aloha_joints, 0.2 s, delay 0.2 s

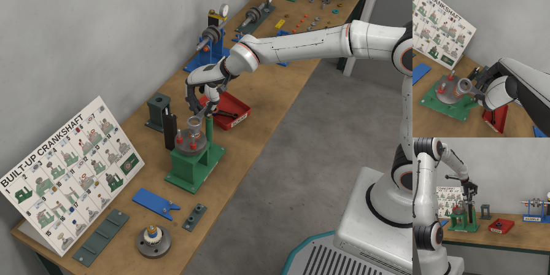R joints -2 13 101 -15 32 3, 711 33 234, 1 1 -100, 100 -6 1, 13, tips 21 47 176, 34 82 178, 9 81 178, -15 61 79, -31 59 72. Torso joints 485. Base. Camera 234 864 1111, 33 -60 -73, -87 -49 0
[-0.042, 0.229, 1.771, -0.263, 0.563, 0.053, 0.09, 0.021, 0.047, 0.176, 0.034, 0.082, 0.178, 0.009, 0.081, 0.178, -0.015, 0.061, 0.079, -0.031, 0.059, 0.072, 0.485, 0.000, 0.000, 0.000]

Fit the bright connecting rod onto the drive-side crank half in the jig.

[-0.026, 0.253, 1.787, -0.176, 0.518, -0.024, 0.00, 0.025, 0.081, 0.163, 0.030, 0.064, 0.171, 0.008, 0.064, 0.170, -0.015, 0.061, 0.079, -0.030, 0.059, 0.073, 0.485, 0.000, 0.000, 0.000]
